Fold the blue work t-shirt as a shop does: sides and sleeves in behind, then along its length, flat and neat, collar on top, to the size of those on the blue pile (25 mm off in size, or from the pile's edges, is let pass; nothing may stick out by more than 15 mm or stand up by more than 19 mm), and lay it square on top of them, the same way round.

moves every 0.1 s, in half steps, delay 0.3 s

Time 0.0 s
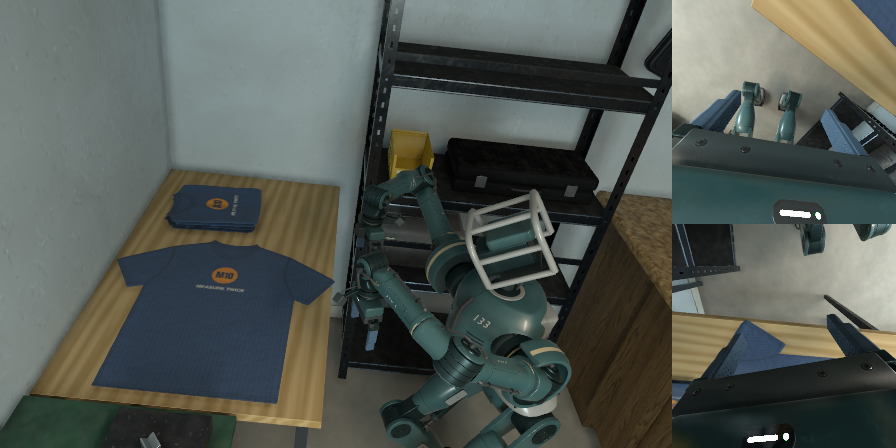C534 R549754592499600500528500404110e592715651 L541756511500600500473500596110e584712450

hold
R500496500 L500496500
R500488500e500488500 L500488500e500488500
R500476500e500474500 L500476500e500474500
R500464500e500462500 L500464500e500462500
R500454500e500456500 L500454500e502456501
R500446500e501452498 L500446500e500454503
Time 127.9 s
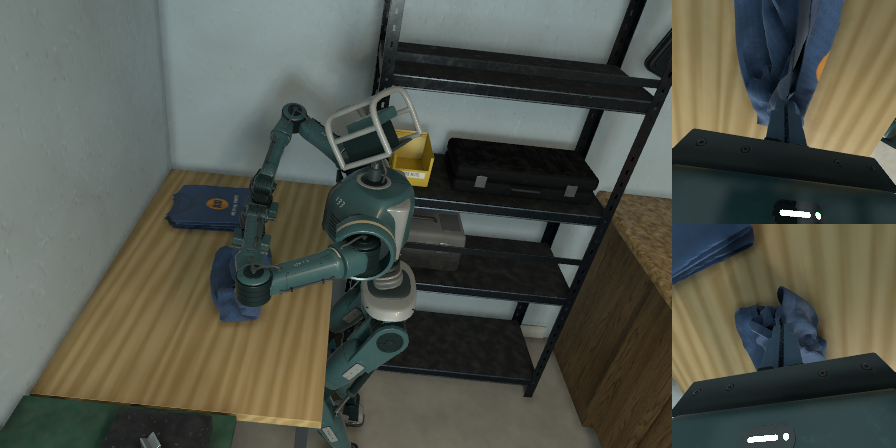C534 R459775644491597524599511494002e482691697 L458774592489598517599512494002e471720507

R529554509499500492500 L532558509499500492500e498526511
R536550507501500490500 L539554507499500492500
R543544505501500490500 L543550505498500493500
R547540503498500490500 L550546503501500493500
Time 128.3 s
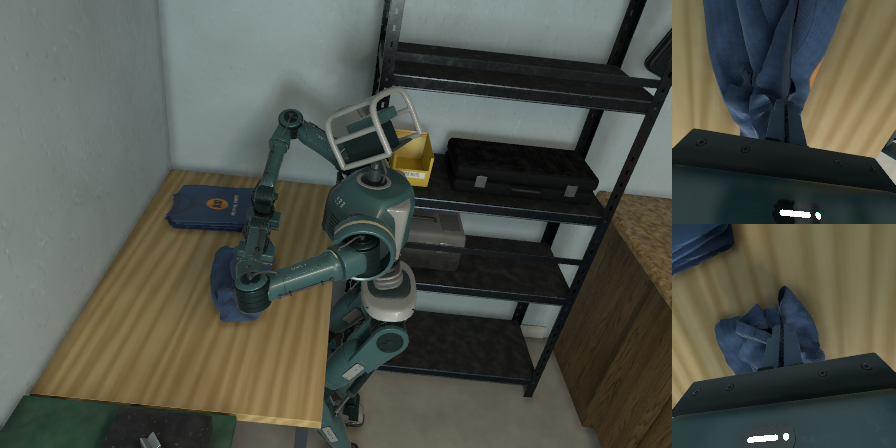C534 R463787647496597524600506493002e480697698 L464787594494598518600507494002e470727510

R551538502498500490500 L553544503499500492500
R551532499499500489500e498540509 L552538500499500489500
R551526499499500489500e501542511 L554532499499500489500
R547520501499500492500 L549526498499500489500
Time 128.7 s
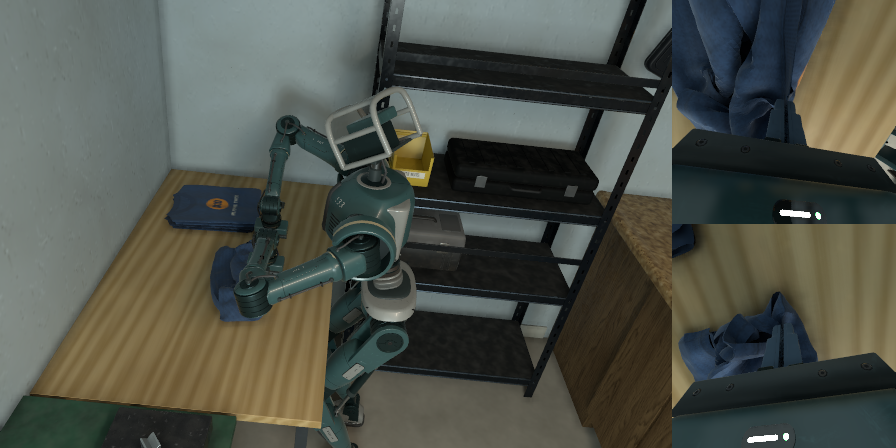C534 R473796648503597524600499493002e479703698 L474796595499598517600502494002e471733511

R543516500499500492500 L544520498498500490500
R533510499 L534512500499500492500
R523506498500500494500 L524508500
R511504499 L511504499500500497500
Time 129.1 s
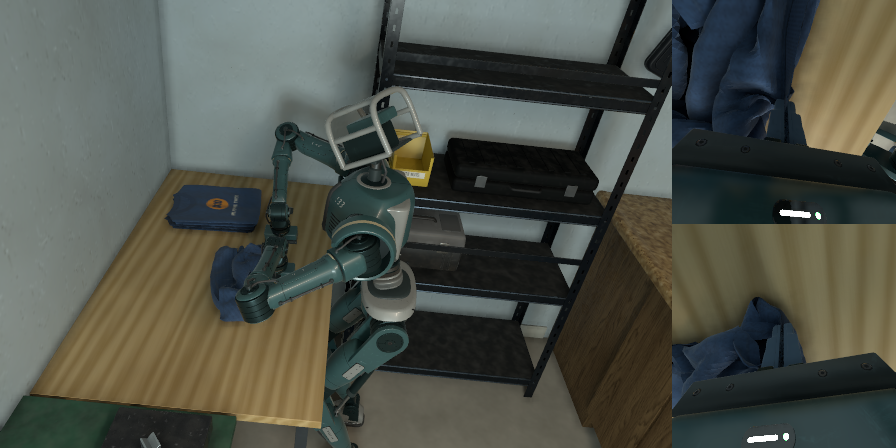C534 R483801648509597523599492493002e479709700 L484802595507598517600494494002e472738512

hold
R500500500
hold
hold
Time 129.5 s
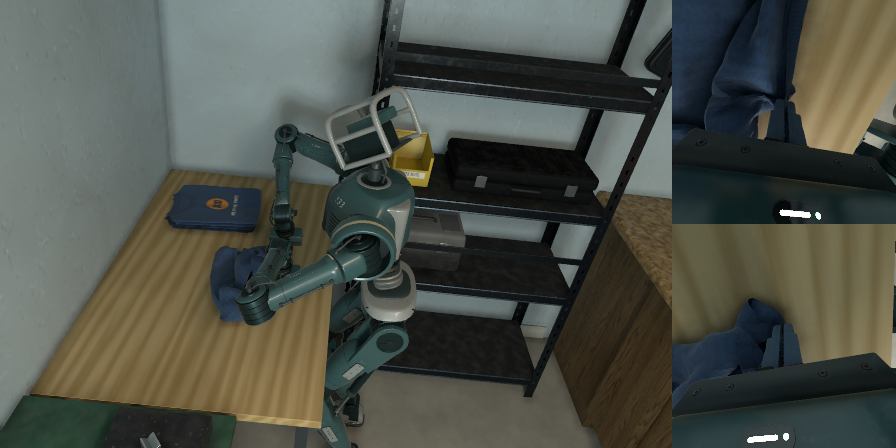C534 R486801648512597523599490493002e479711700 L488803595509598517599492494002e472739512

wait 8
R506500500500500500510 L506502500501500498510
R508500499500500500519 L510502501501500498520
R511500499 L511502499
R511500499500500500515 L511500499500500500519
R511498499 L511498499
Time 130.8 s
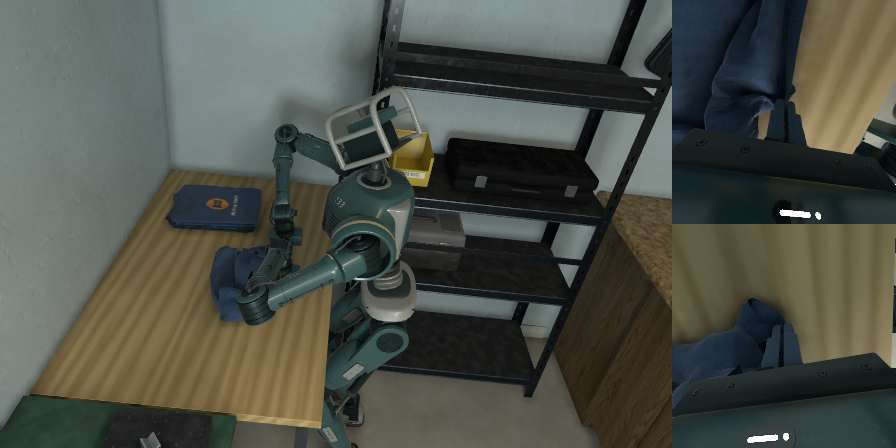C534 R487801647512597523599490493011e479711700 L488803595510598517599491494008e472739512

R511496499500500500509 L511496499500500500510
R510496501 L511496499
R508494499500500500503 L508494499
R506490500 L506490500499500502500
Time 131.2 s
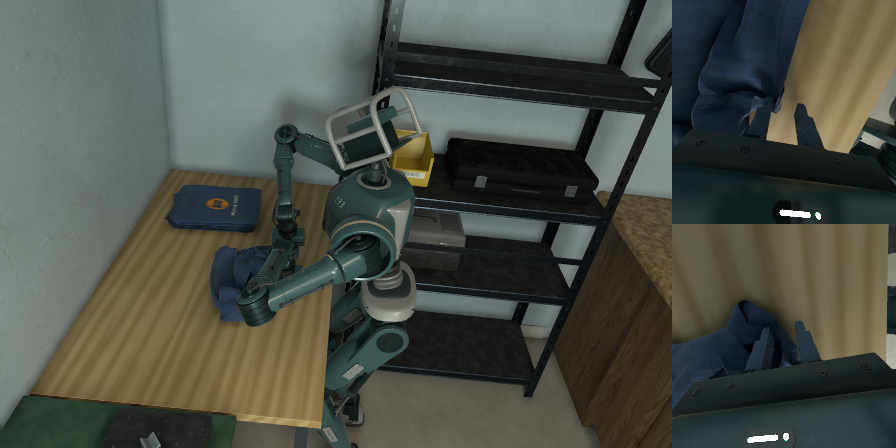C534 R489801647512597523599490493039e479711700 L491803595510598517599491494040e472740512

R503486500500500500506 L503482500499500502508
R500480503500500503500 L500472500499500502500
R497472503500500503506 L498462499497500503506
R496466505500500503500 L497454497496500505500
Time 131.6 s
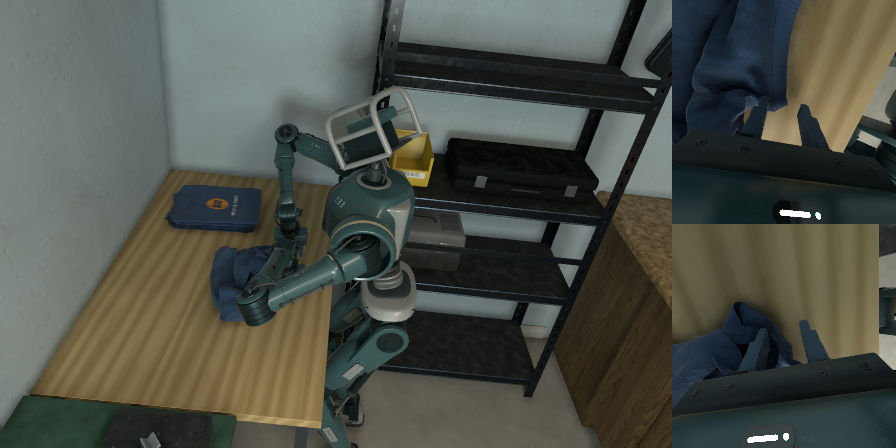C534 R491799647511597523599490493046e479710700 L492801595509598517599492494044e472739512

R496464507500500503504 L497448495496500505503
R494464510502500504500e514470512 L489442488495500503500e490456499
R490470515502500504500e515472513 L483444480493500505500
R486476517500500503500 L475450474493502505500
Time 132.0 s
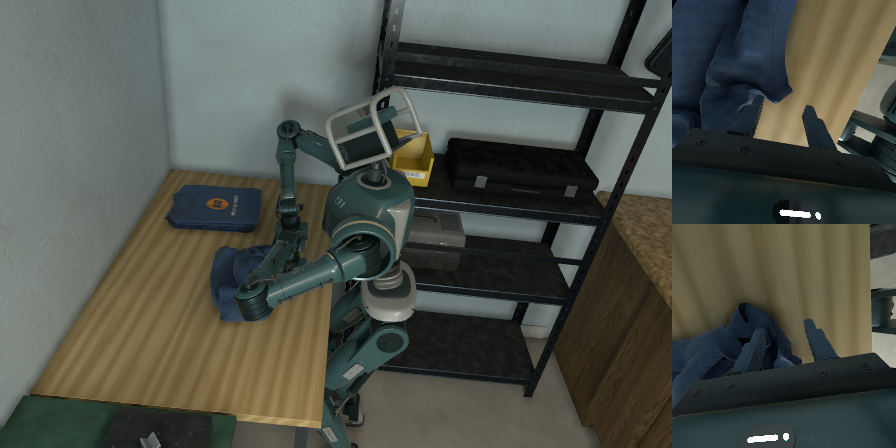C534 R490793648510597523599492493057e481705703 L492793594507599515600494494057e470734513

R482480518500500503500 L469458468493502505503
R479484519500500503500 L465464464495500503500
R477490517500500503503 L466472463495500503500
R480494517 L466480466495500503500
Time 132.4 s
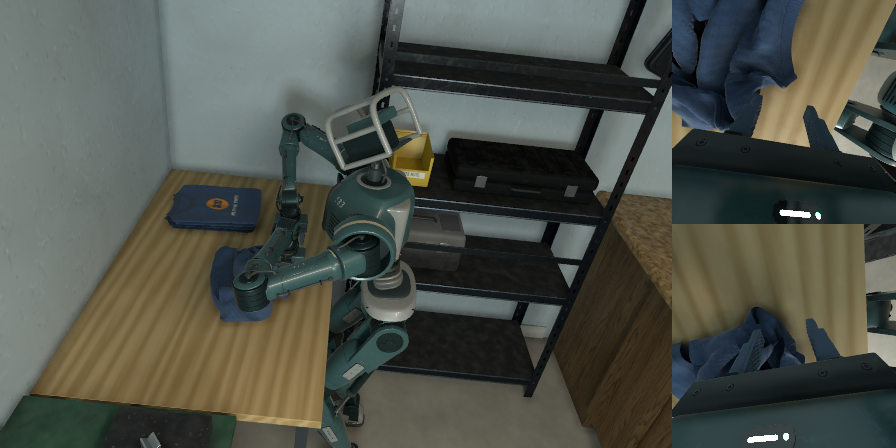C534 R488787651507597524600495493058e485700706 L488782590503599510600497493060e470725510

R483496514 L469484471
R488498511 L477490478496500502500
R491500508 L486494483
hold
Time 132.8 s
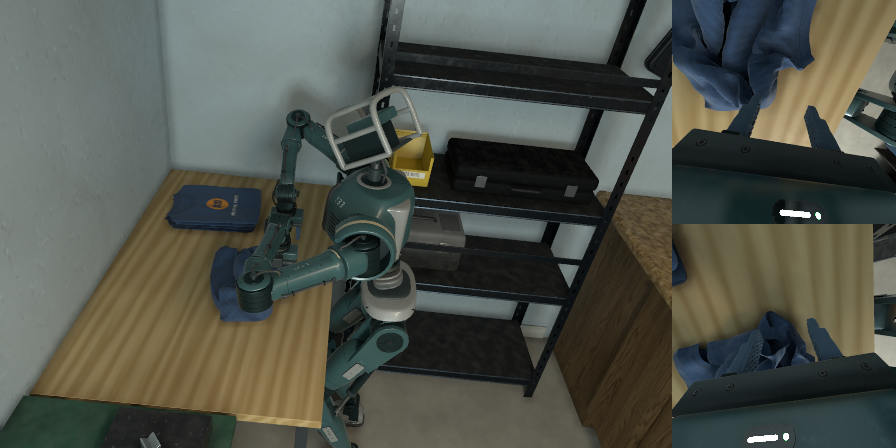C534 R483785655505597524600496493061e488699710 L481776582501600507600499494060e473721503

L497498497
hold
hold
R499506502496500502500 L502512501
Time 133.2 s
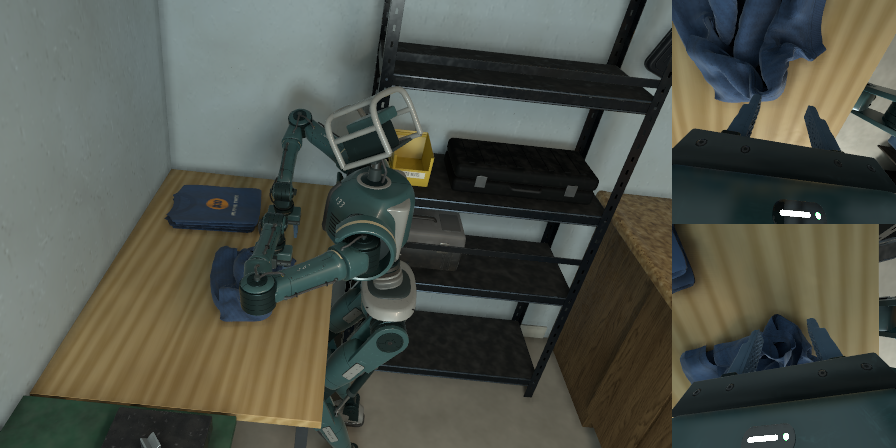C534 R482785656505597524600496493061e489699710 L478775579500600505600500493060e474720501

R497514503493500502500 L502526501497500500500
R495522506490500502500 L503540500
R492526506486500504500 L503548500496500502500
R491530508483500504500e533532536 L503556500494498500500
R492532509482500506500e538540538 L502560501494498500497
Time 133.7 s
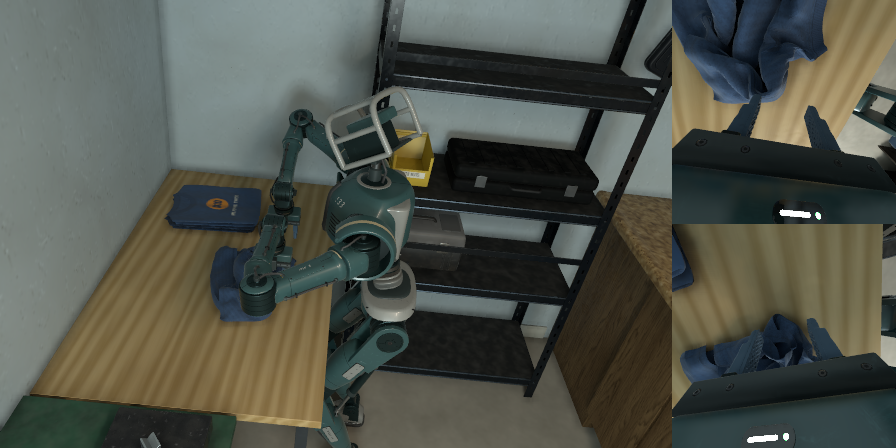C534 R481787657504598521600497494061e491701713 L478778580500600504600500493060e474722502

R491532508483500504500e534534531 L502558501
R495530503486500504500e524524521 L503552500497500500500
R497530500490500502500e515526513 L501546498
R500528500494500500500e509530508 L500540500
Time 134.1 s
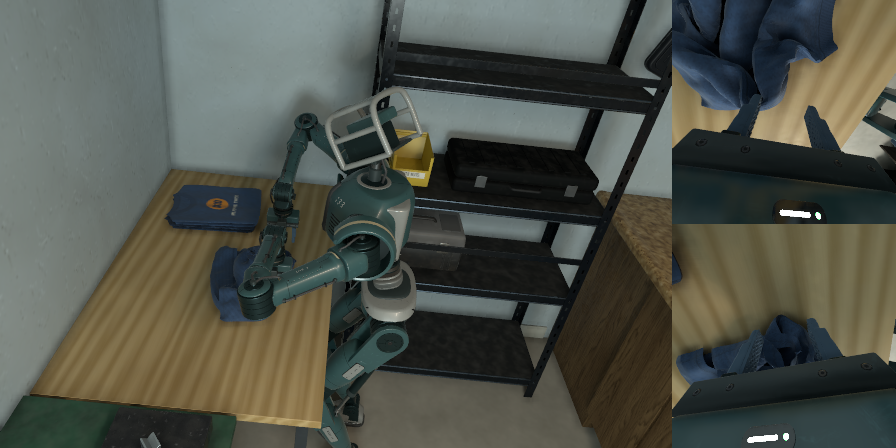C534 R479793658501600509600499494061e498708720 L479790580500600501600500494057e473728505

R500526497494500500500e506526505 L500536500
R500526497494500500500e506524505 L500534500
R498520499 L500526500
R500514500 L500518500
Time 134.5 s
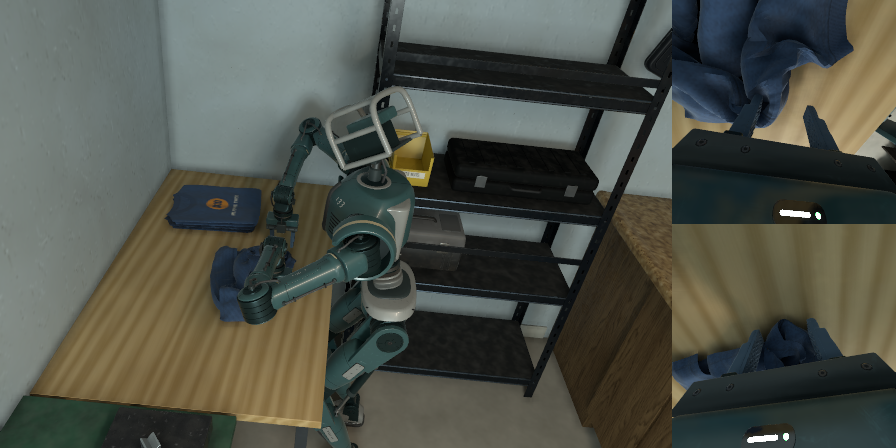C534 R479799658500600502600500494061e500714722 L479800580500600500600500494057e474733506

R500512500 L500514500
R500512500 L500516500
R500510500 L501516498
R500506500 L501518498
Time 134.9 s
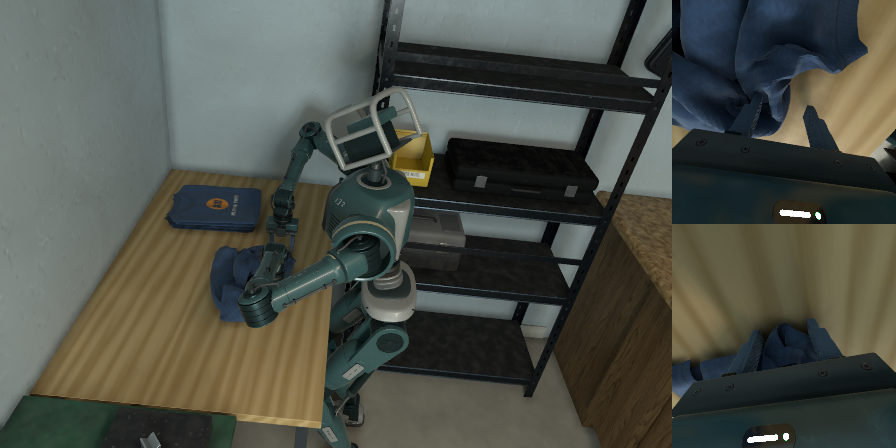C534 R479803658500600500600500494061e500716722 L479804580500600500600500494057e474735506

R498504499
hold
hold
hold
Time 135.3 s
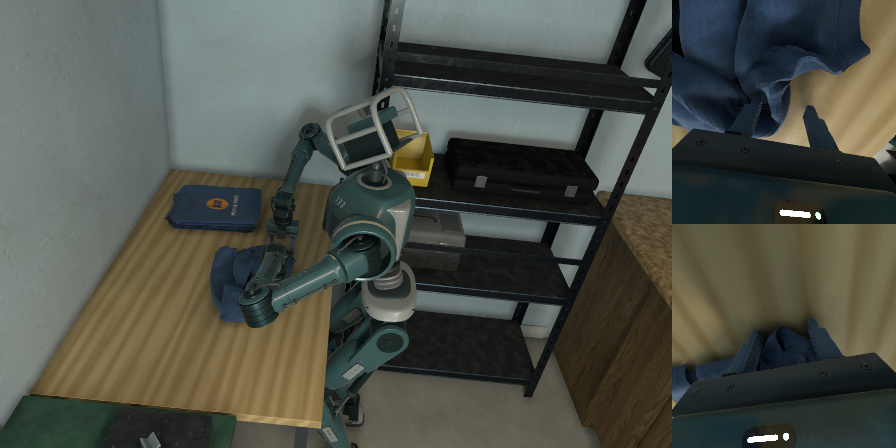C534 R479805658500600500600500494061e500717722 L479804580498600500600502494057e474735506

hold
hold
R497500500
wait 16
R498504496 L501510498
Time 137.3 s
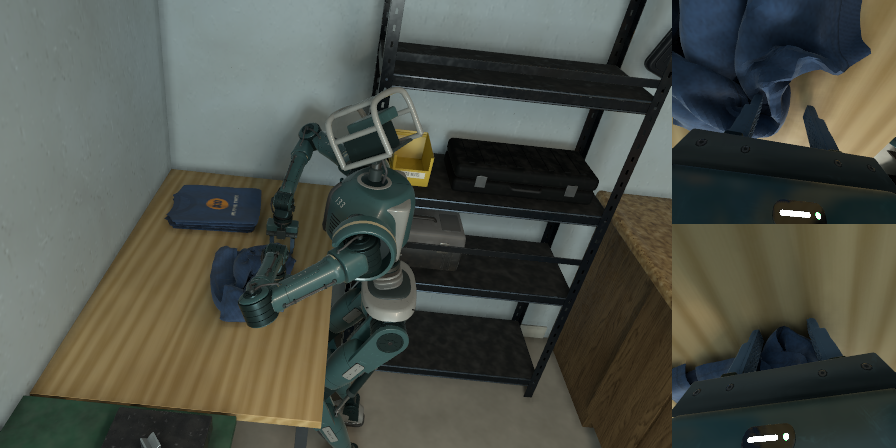C534 R479805658500600500600500494061e500717722 L479804580498600499600502494057e474735506

R498506493500500500492 L501504498501502496495
L498504499
R498504496498500499489 L497504500501500496491
L498506499
R504504498498500499492 L500506500501500496493
L498506499
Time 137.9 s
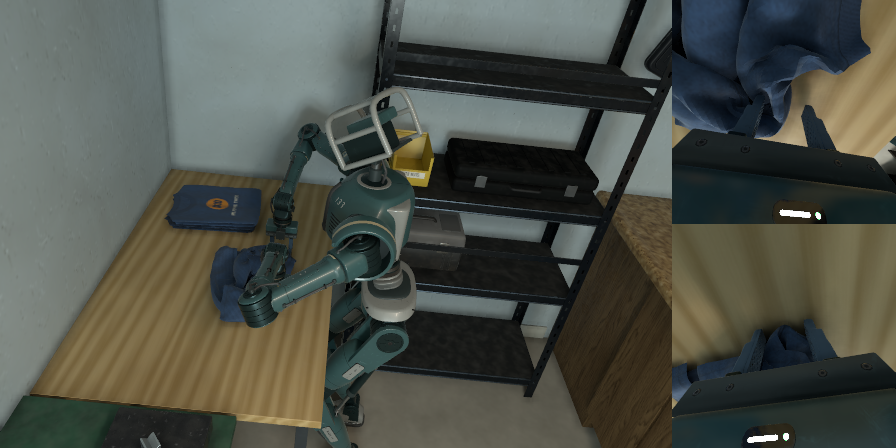C534 R478805658499600500600501494049e499717722 L478804580498600500600502493048e474735506

R504504498500500497493 L498506499500500497493
L498506499
R504504498500498497493 L500508500500500497492
L497508500
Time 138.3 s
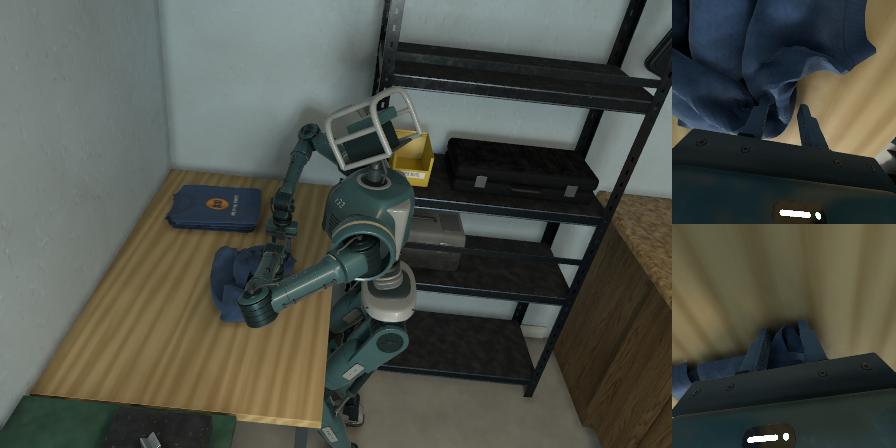C534 R478805657499600500600501493035e499717722 L477804580498600500600502494035e474735506

R506504500500500497493 L500508500501500496494
L498508499
R504504498500500497493 L500508500500500497492
L498508499
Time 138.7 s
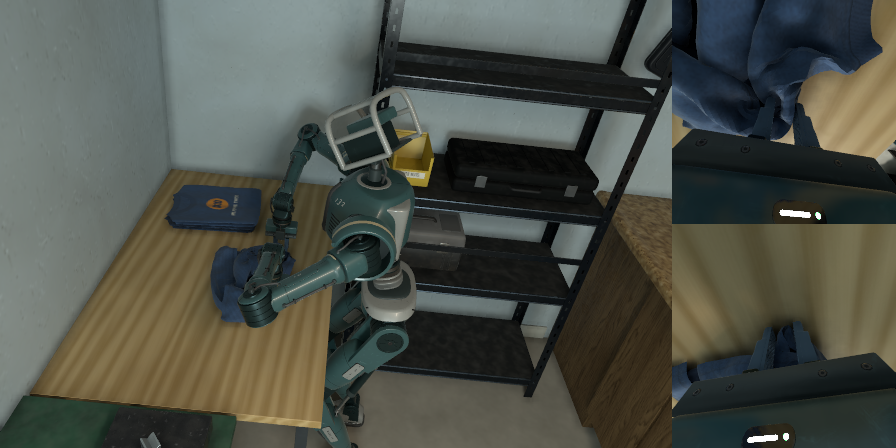C534 R478805657499600500600501494022e499717722 L476804580498600500600502493021e474735506

L500508500
R503504500501498498495 L500508500500498497496e499498502
Le499498502
L501508498
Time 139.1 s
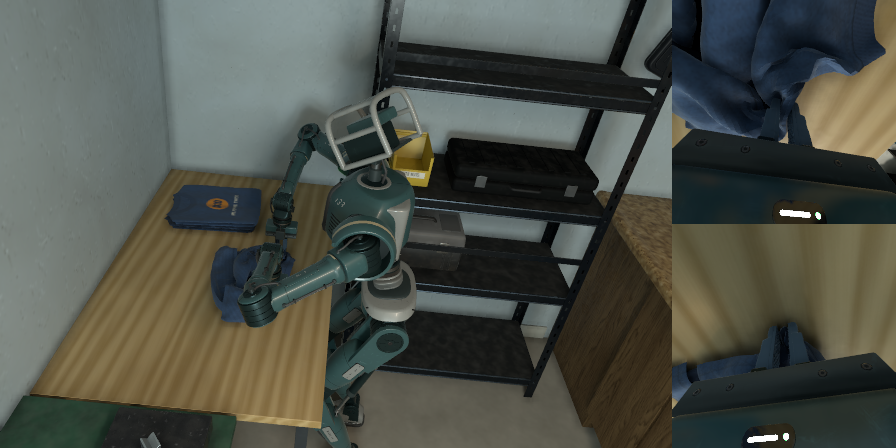C534 R478805657499600500600501493013e499717722 L475804580499600500600501493012e474735506

hold
R504504498498500499495
hold
hold
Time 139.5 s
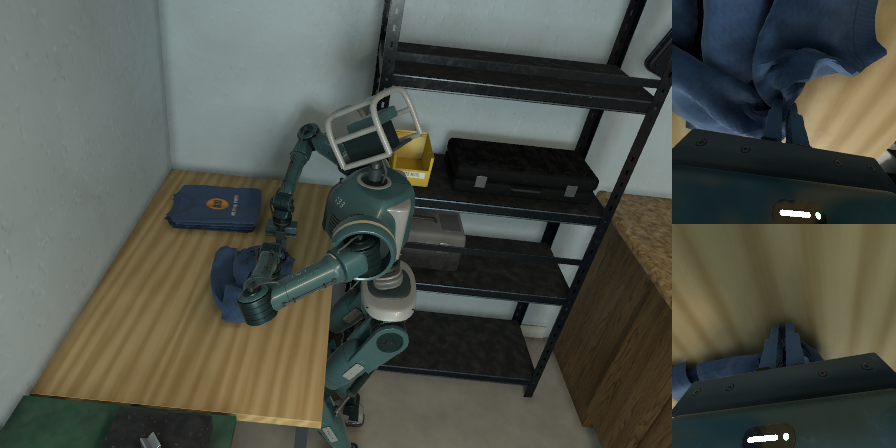C534 R478805657499600500600501494006e499717721 L475804580499600500600501494007e473734507

hold
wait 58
R504494501501500498500 L501500498
R503484503504500498500 L501488496
R498466506506500500500 L500472494500500500500
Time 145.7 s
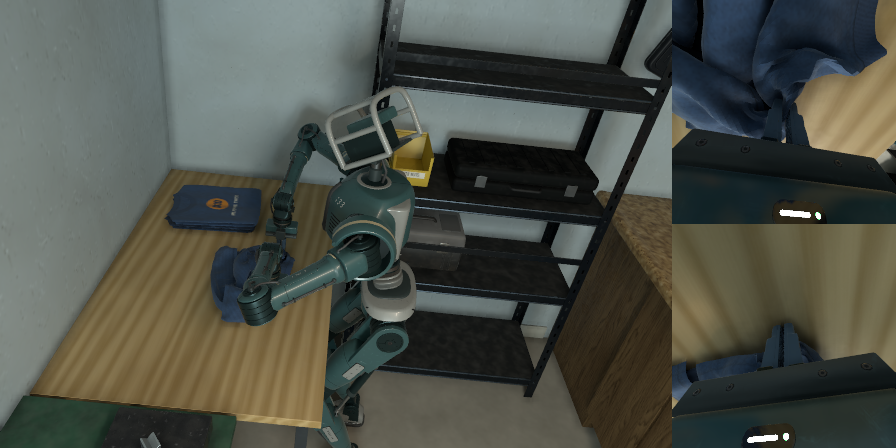C534 R478805657499600500600501494003e499717722 L475804580499600500600501494007e473734507

R498454506507500501500 L498456493502500501495
R498442506507500504500 L497444492502500504500
R495434506507500504500 L492436488
R490428502506502505500 L489430485500500506500
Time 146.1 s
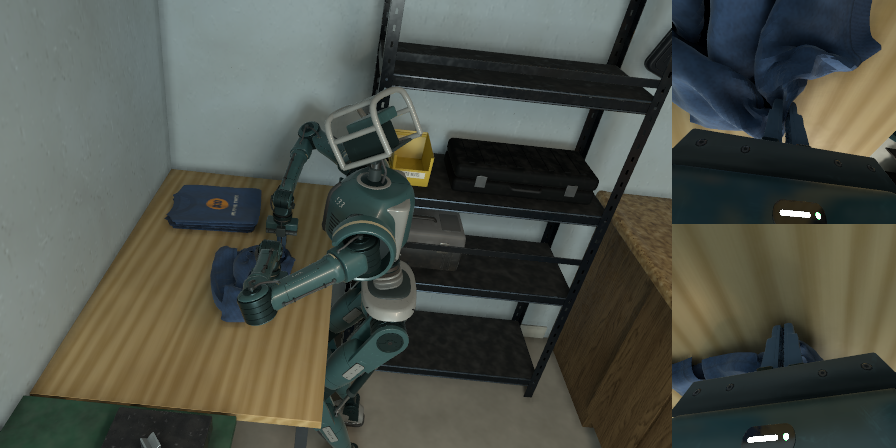C534 R478799658499600503600501494003e500714722 L475799579499600500600501494005e474731505

R489426498505502507500 L486428483500500506500
R483428496505500507500e501460496 L483428477501500508500e512452476
R478430492503500508500e496458489 L477430472501500508500
R471432488504500511500 L472432471499500510500
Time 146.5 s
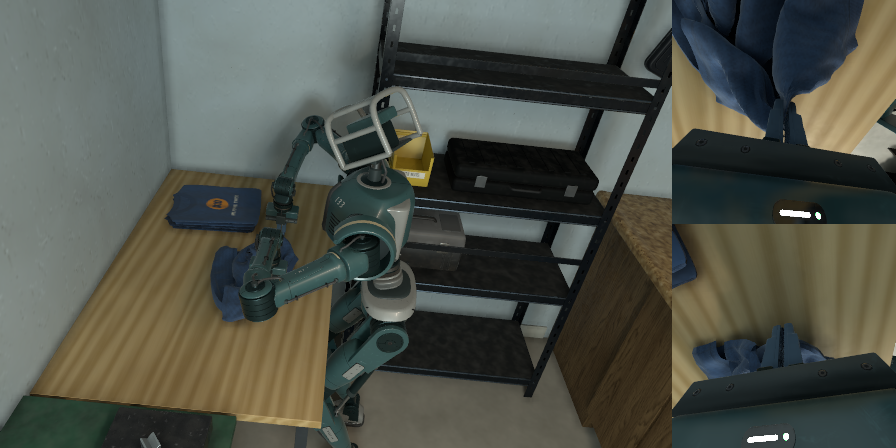C534 R476782658494600508600506493003e502708723 L473782575494600501600506494004e475724501

R469434487504500511500 L468436470499500510500
R468434485504500511500 L465436470501500511500
R466436484502500510500 L465436470501500511500
R463436484501500511500 L464436472500500513500
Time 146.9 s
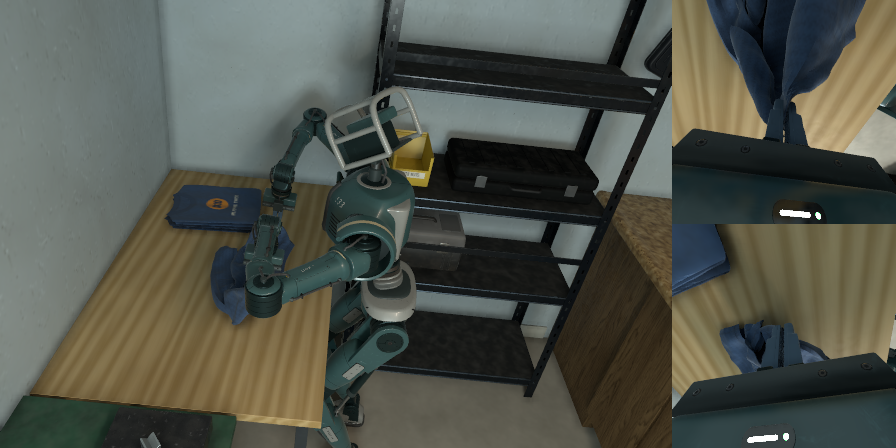C534 R470768656487599511599513494003e501700721 L467768569487599501599513494004e479715495

R462436486502500513500 L462436473501500514500
R464434487501500514500 L463434476501500514500
R465430486501500514500e500464487 L464432477501500514500
R465430488501500514500e500464484 L464432480500500513500
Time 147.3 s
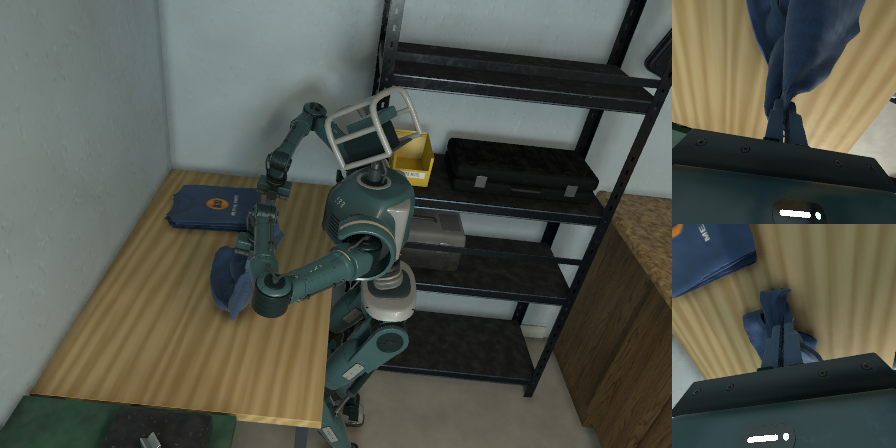C534 R464756653480597512598520494003e499694717 L460756564479598501598521494004e484709489

R462432489501500514500e500468484 L462432480500500513500
R461432490500500513500e500472484 L460434482501500514500
R459432489500500516500 L462434483501500514500
R459430489500500516500 L461432485503500515500
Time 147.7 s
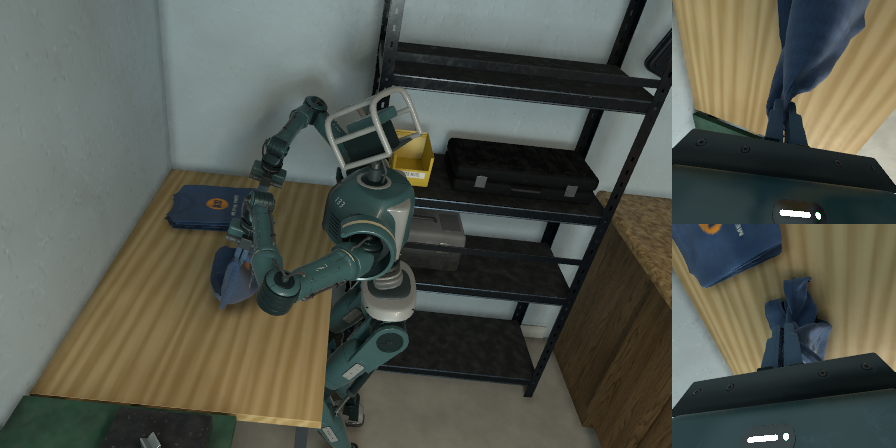C534 R457741650471595512595530494003e499687714 L452742559470595502595530494004e487704487

R458434490500500516500 L459434486501500517500
R460436492500498516500 L459438486500498516500e503474505
R461438493498498514500 L462440489501500514500
R467446493500500513500 L465448491501500514500
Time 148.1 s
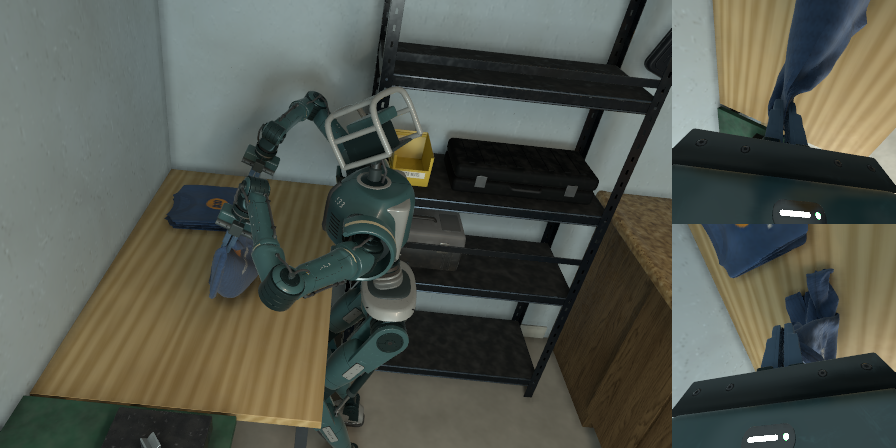C534 R448726648461592512592539494003e498682711 L443728556460592503592540494004e489701487

R470454492498500511500 L470456492501500511500
R475466495499500510500 L477466493501500508500
R484476497499500507500e502488494 L484476497500500506500
R493488499e504490495 L493488499499500504500
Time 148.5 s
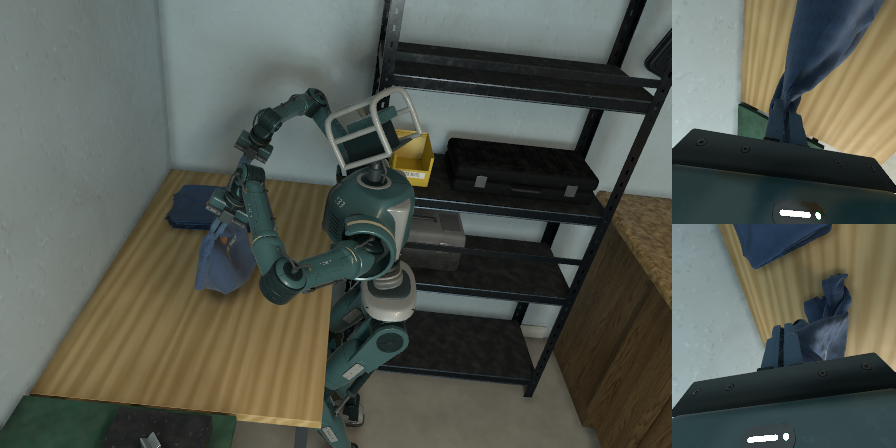C534 R441714646453588511588548494003e498678708 L436717554452588503588548494004e489697488

hold
hold
R500500500
hold
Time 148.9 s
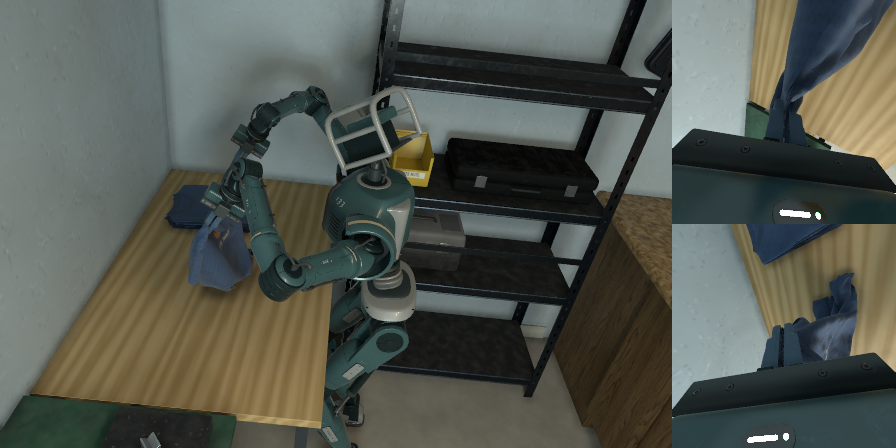C534 R439711646451586510586550494003e498677707 L434714553450587503586550494004e489696488

hold
hold
R503500500
hold
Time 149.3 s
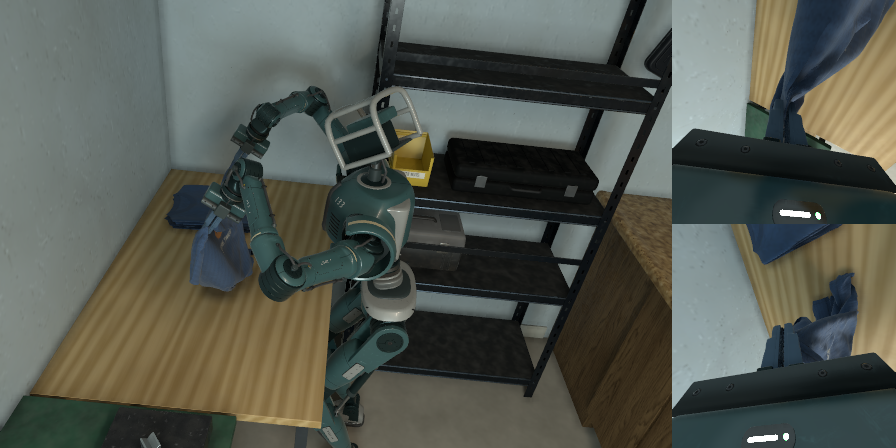C534 R439711646451586510586550494003e498676707 L434714553450587503586550494004e489696488

hold
hold
hold
hold
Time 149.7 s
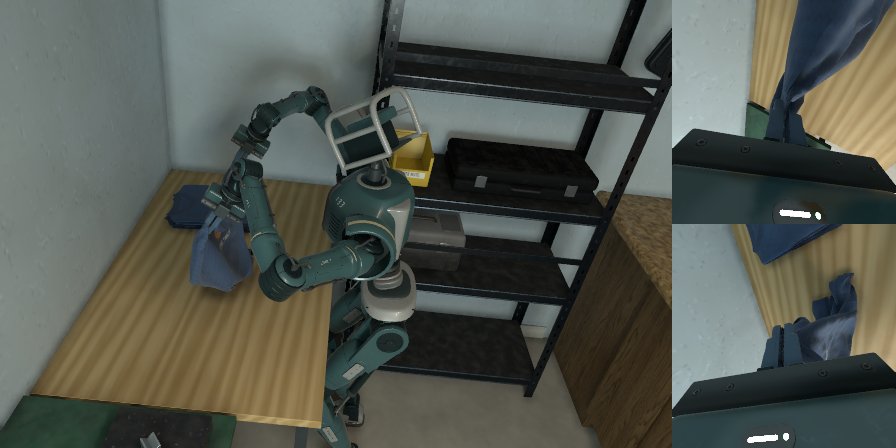C534 R439711646451586510586550494003e498676707 L434714553450587503586550494004e489696488

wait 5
R500498500 L500498500
R496490499500498503500 L496490499500500503500
R491480498500498506500 L493478496500500506500
R487466497499500510500 L487464494502500510500
R481454494498500514500 L482454493501500514500
R477442493498498517500 L477442490501500517500
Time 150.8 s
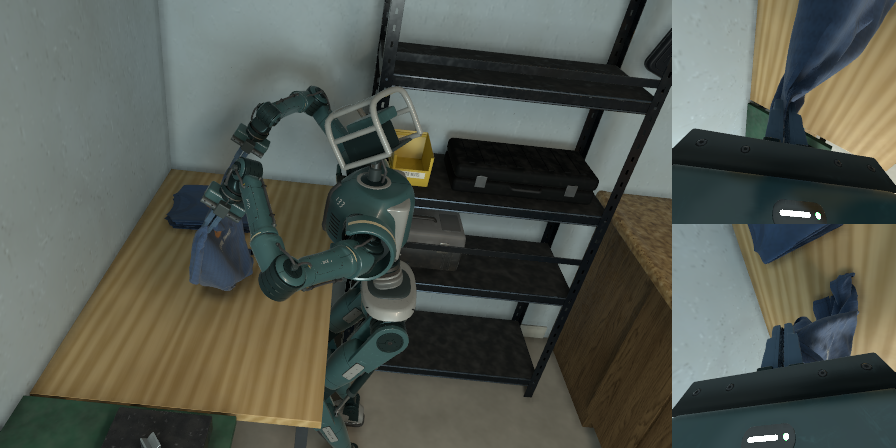C534 R438709645449586510586551495003e498676707 L433712553449586503586551494004e489695489

R472434492499498520500 L472432489502500520500
R470428492499498520500e507478485 L468426488502500520500
R465424491499498523500e506476484 L468424488500500521500e503476508
R465424491499496523500e503480484 L466422487502500523500e505474507
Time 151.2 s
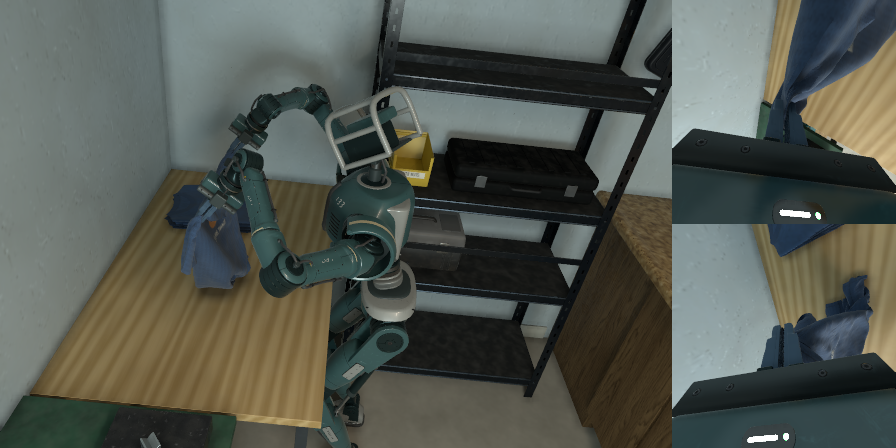C534 R434698644440579508579561495003e499673705 L428700551439579504579561495004e489693489

R465424491499496523500e502482483 L465422488502500523500
R462424492499498523500 L462422489502498523500
R460422492498498524500 L461422487502498525500
R460424492500496524500 L461424487502500525500
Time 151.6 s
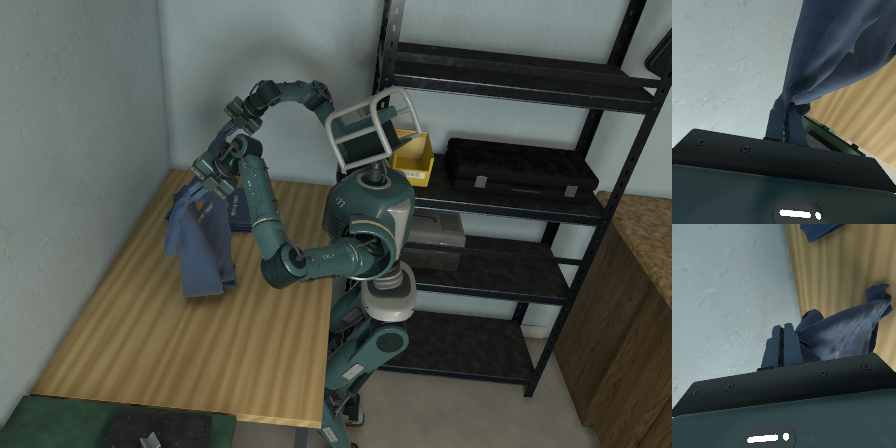C534 R426680642427568506568573496003e500669701 L420682548427568505568573495004e489688491

R461424493500496524500 L461424487500500524500
R458426493500496524500 L459424489502500523500
R457426495498496524500e498484477 L457424489503500524500
R456426493498496524500 L457426489502500525500
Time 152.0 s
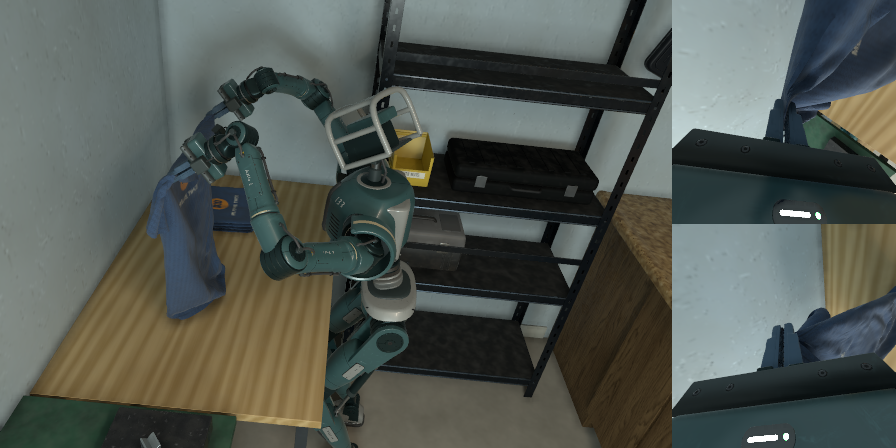C534 R418664640417555504555583497003e499666697 L411666546417555505555583496004e488684494

R456426493500498524500 L457428489500500524500
R456430493500498524500 L457430489502500523500e496480520
R457436495500496521500 L458434490502500523500
R461442496502496520500 L464442490502498520500
